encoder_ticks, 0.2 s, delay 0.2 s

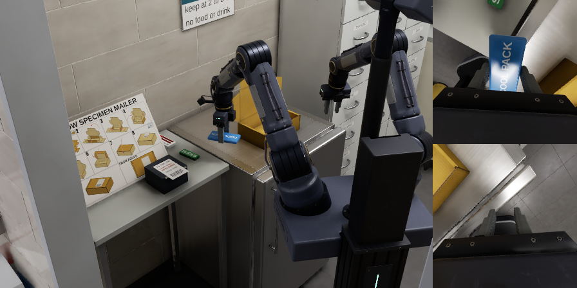R joints -38 43 -33 90 -1 45 13, 545 -105 143, 20 -1 -98, -1 -100 0, 34. L joints -5 31 -28 94 -6 52 47, 470 352 112, -1 0 -100, 89 -46 0, 58. Torso joints 550. Base. Camera -1181 581 1122, 84 -10 -53, -13 -99 -2
1614,2535,1674,3067,2037,2565,2197,34,1992,2397,1729,3117,1976,2642,2587,58,550,0,0,2048

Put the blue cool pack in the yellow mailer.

1614,2535,1675,3067,2038,2565,2197,34,1904,2493,1766,3022,1987,2682,2585,54,550,0,0,2048
